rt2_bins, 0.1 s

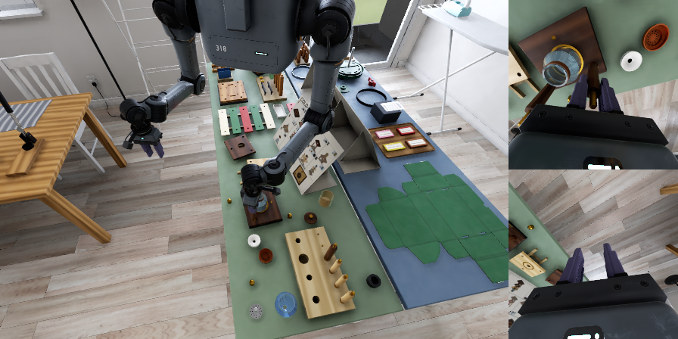R 299 -328 281, 0 0 -100, 21 -98 0, 38. L 326 104 130, 0 0 -100, 100 3 0, 24. Base. Camera 767 295 974, -58 -24 -78, -34 94 -3

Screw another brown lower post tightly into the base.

0 128 128 128 128 128 128 152 128 128 128 129 128 87 255 128 128 128
